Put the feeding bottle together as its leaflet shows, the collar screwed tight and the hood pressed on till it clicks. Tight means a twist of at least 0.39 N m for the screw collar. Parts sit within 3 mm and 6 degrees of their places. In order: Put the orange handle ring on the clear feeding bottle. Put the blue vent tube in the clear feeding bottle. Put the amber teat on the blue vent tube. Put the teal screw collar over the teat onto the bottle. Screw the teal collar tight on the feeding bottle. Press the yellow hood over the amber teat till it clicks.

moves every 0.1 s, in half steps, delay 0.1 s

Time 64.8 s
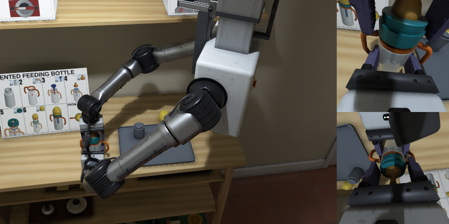C541 R431787527500600500402500481068e485720585 L431802529493514599600500507059e459737433

hold
R500500500500500500460
R502500499500500500460
R500500500500508500490
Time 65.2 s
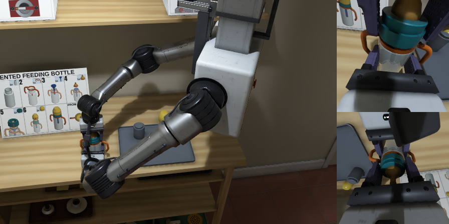C541 R431787527500600500402500481057e485720585 L431802529493513599600500507059e459737433

R500500500500550500490
R500500500500594500490
R500500500500614500500
R500500500500616500500e511526495
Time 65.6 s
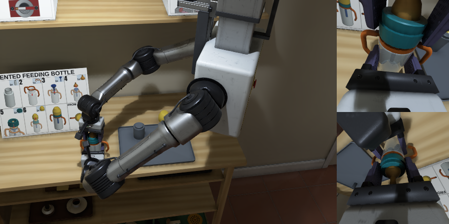C541 R431787527500600500404500527057e486722585 L431802529493513599600500507059e459737433

R500500500500618500500
R502500499500618500500
R500500500500618500500
R500500500499618498500
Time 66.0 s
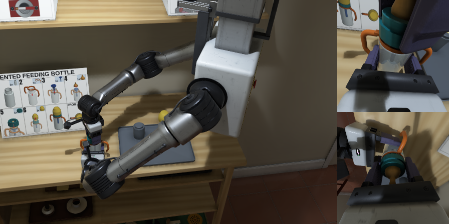C541 R431787527499600500459500591057e488727584 L431802529493513599600500507059e459737433

R500500500499618498500
R502500499500618500500
R501500497500618500500
R500500500499618498500e517528483
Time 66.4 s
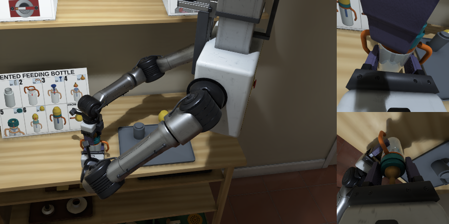C541 R431787527499600500544500590057e491731582 L431802529493514599600500507059e459737433

R500500500499618498500
R500500500500612500500
R502500499500586500500
R500500500500558500500
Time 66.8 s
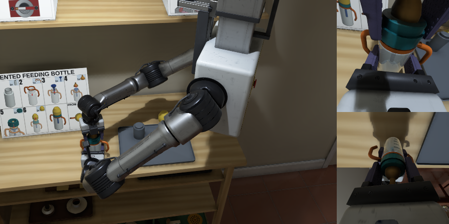C541 R431787527500600500596500528057e494737579 L431802529493514599600500507059e459737433

R500500500500544500500
R500500500500542500500
R500500500500542500500
R499500498500540500500
